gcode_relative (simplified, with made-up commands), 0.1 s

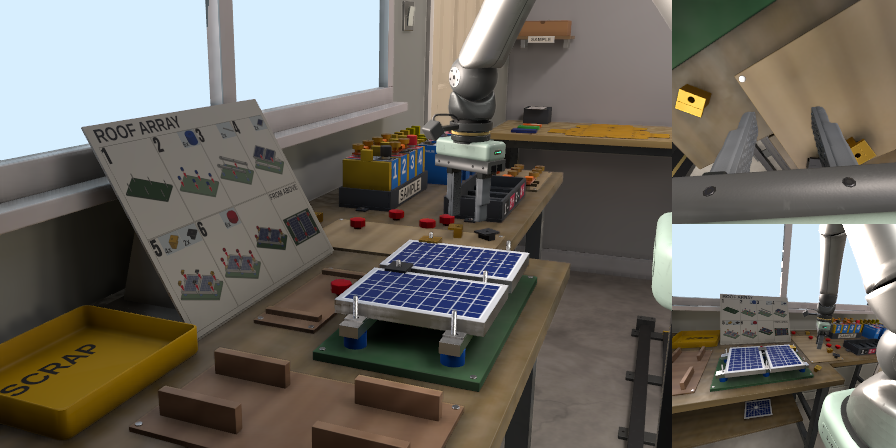R -54 -404 904, 1 0 -100, -42 -91 0, 46. Base. Camera 1119 -126 1197, -88 -39 -26, -40 91 -1

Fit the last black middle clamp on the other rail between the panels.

G91 G1 X-26.8 Y2.7 Z-4.0 A-0.1 B-0.1 C-2.5 S45.6
